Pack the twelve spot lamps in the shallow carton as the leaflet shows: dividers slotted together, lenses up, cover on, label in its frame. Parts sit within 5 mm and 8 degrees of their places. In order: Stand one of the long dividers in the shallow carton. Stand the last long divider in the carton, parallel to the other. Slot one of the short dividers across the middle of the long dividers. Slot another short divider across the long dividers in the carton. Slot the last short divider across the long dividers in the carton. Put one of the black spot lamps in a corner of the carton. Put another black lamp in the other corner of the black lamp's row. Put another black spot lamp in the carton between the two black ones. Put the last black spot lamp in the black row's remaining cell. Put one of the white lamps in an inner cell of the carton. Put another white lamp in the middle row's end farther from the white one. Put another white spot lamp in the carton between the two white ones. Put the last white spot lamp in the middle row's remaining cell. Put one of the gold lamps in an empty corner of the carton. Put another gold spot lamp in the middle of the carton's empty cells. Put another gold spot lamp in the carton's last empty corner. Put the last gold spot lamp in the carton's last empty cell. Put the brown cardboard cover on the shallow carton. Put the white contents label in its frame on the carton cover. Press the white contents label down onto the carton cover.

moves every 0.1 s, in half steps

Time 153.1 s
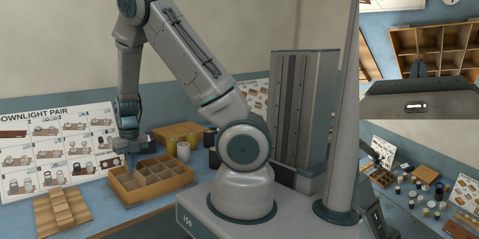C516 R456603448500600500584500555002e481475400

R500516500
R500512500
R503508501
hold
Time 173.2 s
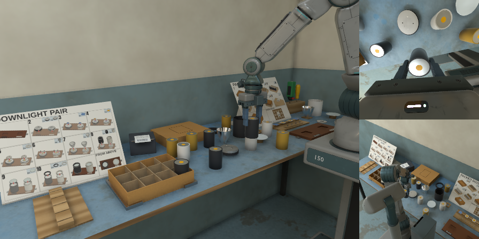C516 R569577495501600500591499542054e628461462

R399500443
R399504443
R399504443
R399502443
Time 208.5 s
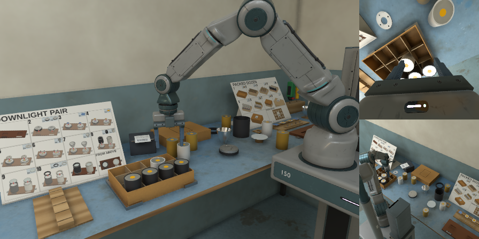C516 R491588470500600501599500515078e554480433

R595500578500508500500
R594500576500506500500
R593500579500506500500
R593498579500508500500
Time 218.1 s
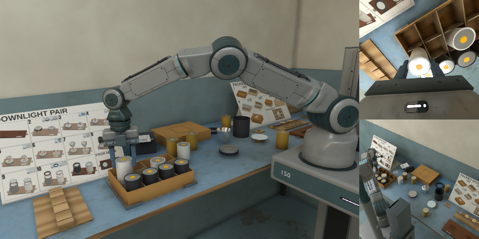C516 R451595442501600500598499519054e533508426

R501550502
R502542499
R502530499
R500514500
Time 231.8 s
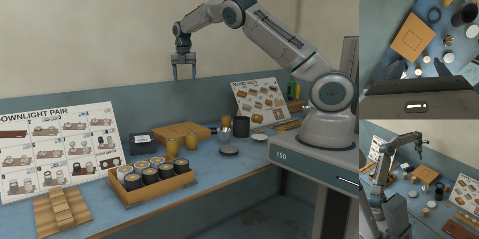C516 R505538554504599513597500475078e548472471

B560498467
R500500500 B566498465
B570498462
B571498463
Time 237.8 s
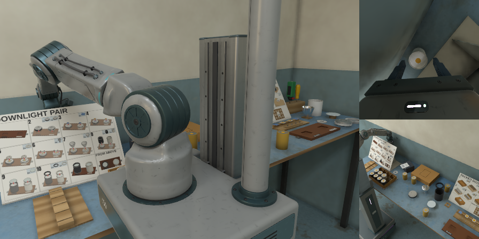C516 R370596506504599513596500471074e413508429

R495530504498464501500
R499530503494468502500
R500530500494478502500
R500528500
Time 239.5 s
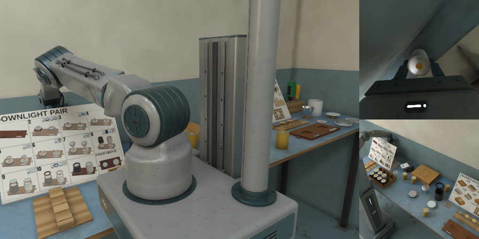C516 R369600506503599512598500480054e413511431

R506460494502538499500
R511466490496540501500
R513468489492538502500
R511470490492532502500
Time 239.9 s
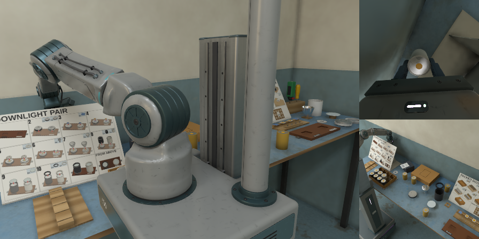C516 R371593504505599510589500455054e413507428

R513456496492516502500
R516436505493494504500
R526416515495480504500
R540408520499476503500
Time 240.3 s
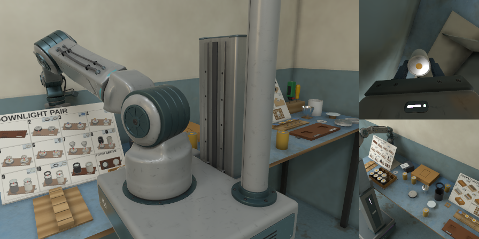C516 R375582505503600505589500454054e417500429

R555410526502480499500
R570416534504482499500
R583432540503486497500
R593452547504488499500
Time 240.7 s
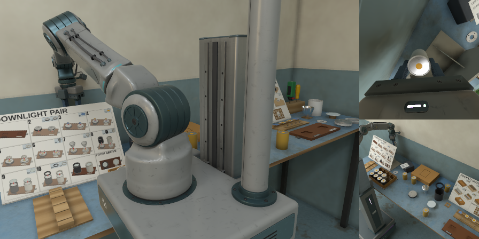C516 R388565512503600507594500466054e424488430

R599470552502490499500
R603480557502492499500
R604486554501492497500
R607490549502492499500e540488525
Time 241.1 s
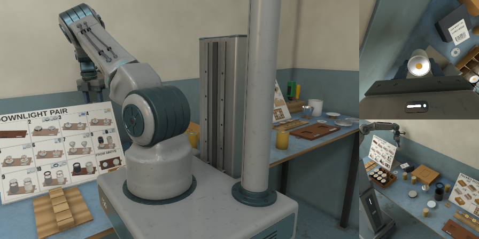C516 R408561522503600509596500472054e433484435

R609494536502492499500
R612498522502494499500
R614502501500494500500
R614506482500494500500
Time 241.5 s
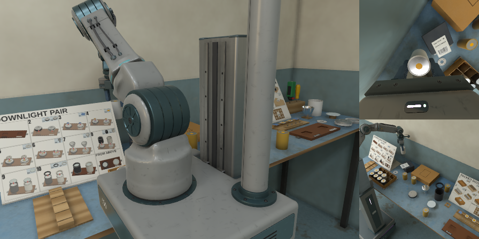C516 R430561527502600509597500477054e442478438

R607512461
R599516442
R588520429499498498500
R581522419
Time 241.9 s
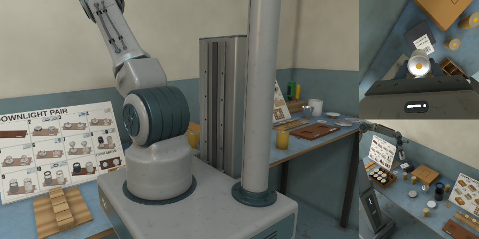C516 R450564517502599510598500479054e449468432

R574524412
R571524409
R571524409
R571524409
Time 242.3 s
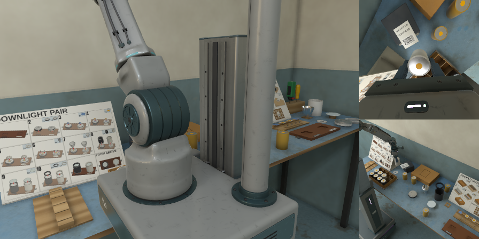C516 R465569499502599510598500480054e456458423

R571524409
R571524409
R571524409
R571524409
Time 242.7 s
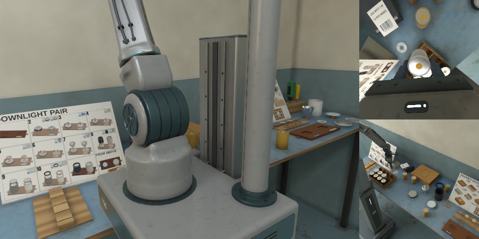C516 R479575481502599510598500480054e464452417

R564520418
R550516435
R531510460
R513506483
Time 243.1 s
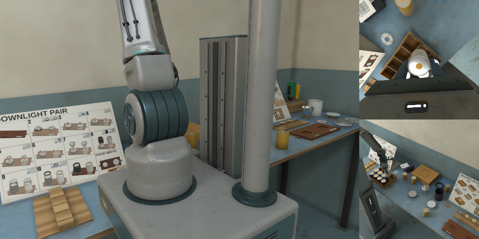C516 R489578468502600510598500480054e471448414

R503500497
hold
hold
R506528498
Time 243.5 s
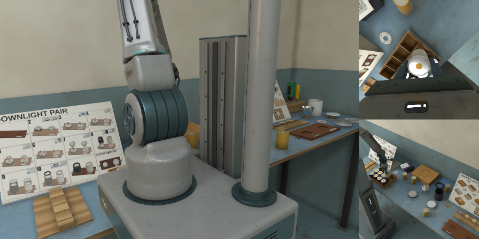C516 R490578467502600509598500480054e471448414

R511554496
R511564494501500502500
R503552497
R499544498
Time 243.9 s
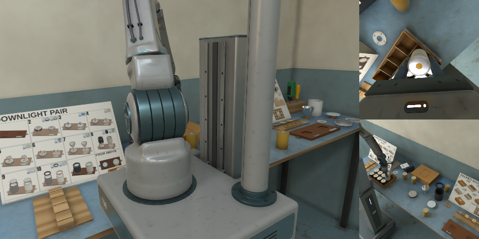C516 R491589467502599510598500480054e475453423

R500544500
R500548500
R499552498
R499544498
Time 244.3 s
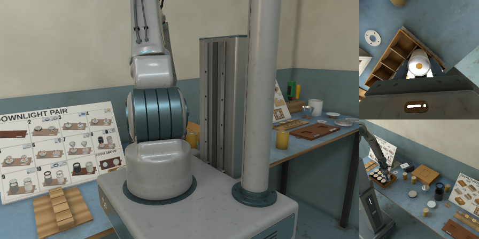C516 R491599467502599510598500480054e479458432

R500530500
hold
R500504500
hold
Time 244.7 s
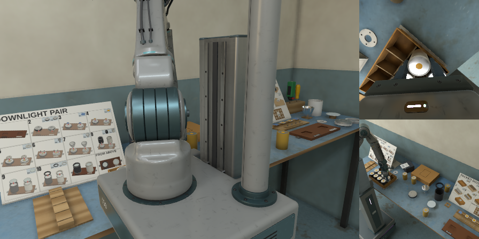C516 R491603467501599510598501480054e482461436

hold
hold
R500500500500500500524
hold
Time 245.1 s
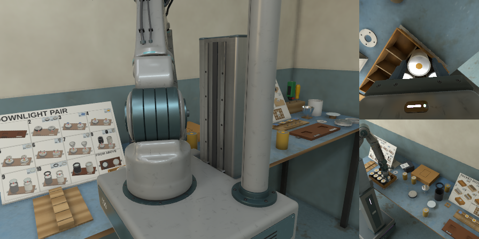C516 R491604467501599510598501480078e482461436

hold
hold
R500482500
R500450500
R501422496497496499500
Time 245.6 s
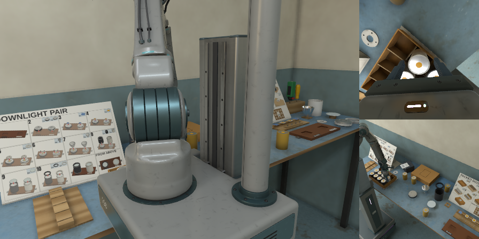C516 R491600467501599510598501480078e480459433

R504414488492488501500
R509430482488482502500
R511456482486480502500
R508478485487484500500
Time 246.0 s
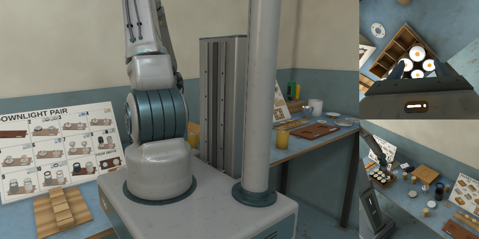C516 R492585464500600504599501490078e474451421

R504492492
hold
hold
hold
hold
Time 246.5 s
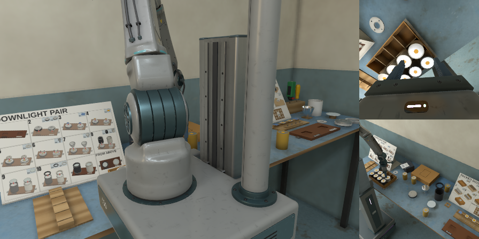C516 R493585463500600500600500493078e474451420

hold
B497500499
B489500496
B476500491
B463501484
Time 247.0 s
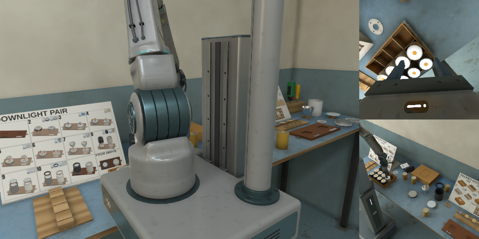C516 R496584465501600501600500493078e477451422

B452501477
B443502473
B436502473
B431503470
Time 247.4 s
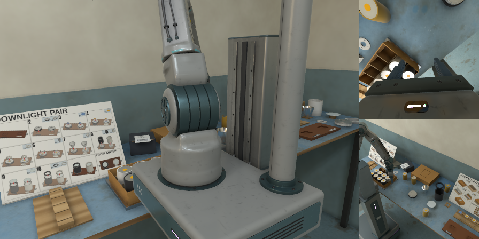C516 R519585476500600500599500487078e498451435

B429503472
B430503472
B433502476
B439502478
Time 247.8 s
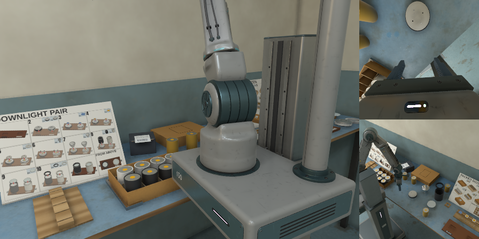C516 R550585489500600500598500480078e526451449

B448502482
B459502485
B470501491
B483501497
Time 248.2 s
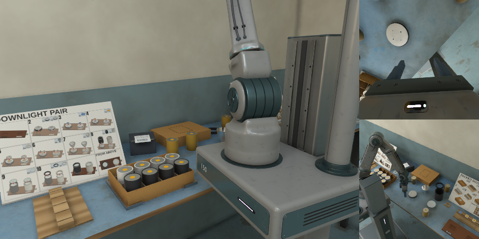C516 R571585496500600500597500475078e544451457

R497500499 B491501501
B489501505
B478501510
B464500515
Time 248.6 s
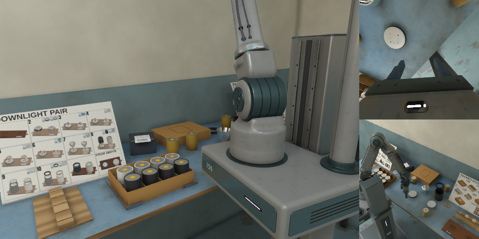C516 R574584498501600500597500476078e549451459

B451500520
B442500524
B435499525
B431499529
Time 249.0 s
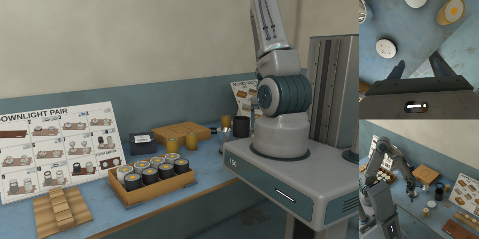C516 R590585507500600500598500481078e566451467

B429498529
B430498528
B434498527
B440499523
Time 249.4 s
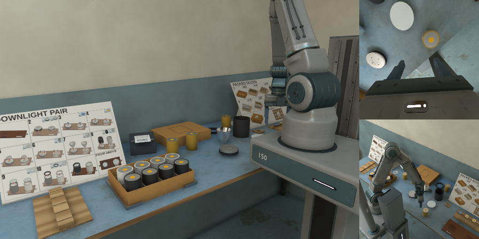C516 R609585520500600500599500488078e588451478

B448499520
B459499517
B471499513
B485499506
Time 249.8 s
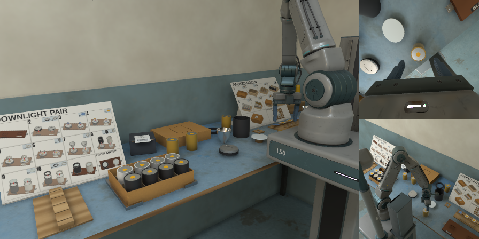C516 R621585529500600500600500493078e601451486

hold
hold
hold
hold
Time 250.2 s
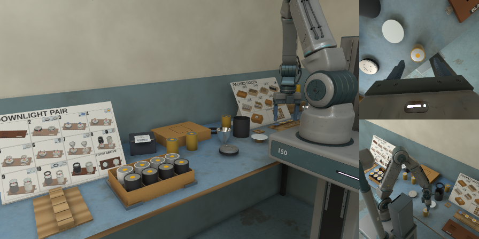C516 R621585529500600500600500494078e602451486

hold
hold
R500504500 B500500500
R496530499
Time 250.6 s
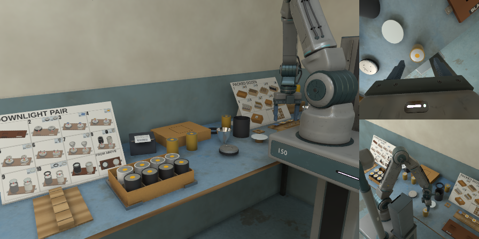C516 R621585529500600500600500493078e602451487

R491558497500498500500
R491580497
R495582497
R497568499
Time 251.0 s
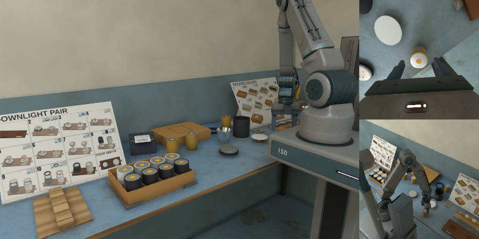C516 R619599529500600500600500494078e604459499

R499548498
R499524498500500500500
hold
R498500501
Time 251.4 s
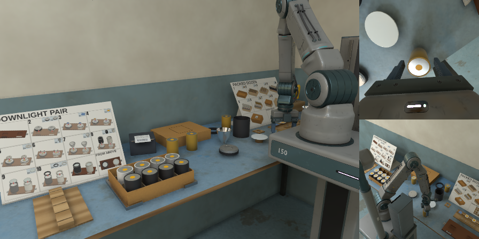C516 R619605528500600500600500494078e607463504

hold
hold
R500500500500500500460
R500498500500500500460
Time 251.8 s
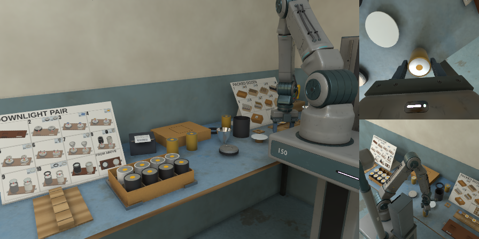C516 R619605529500600500600500494054e607463504

R500498500500500500460
R500500500500500500490
R500482500500500500490
R500452500500500500490
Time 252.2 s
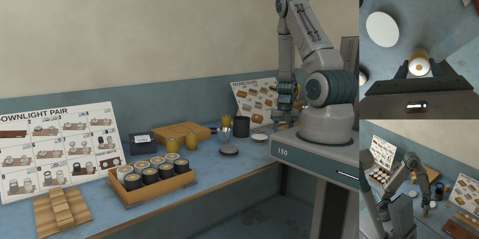C516 R619603529500600500600500494054e606462503

R493420498
R483400493
R462398487
R439412480
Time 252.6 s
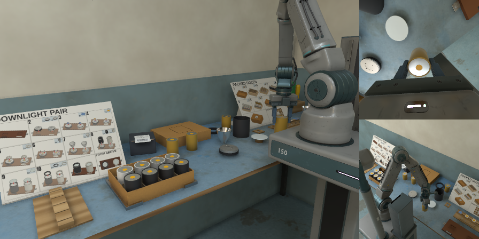C516 R614584527500600500600500494054e599452486

R417436470
R402460465
R396480460
R393494461
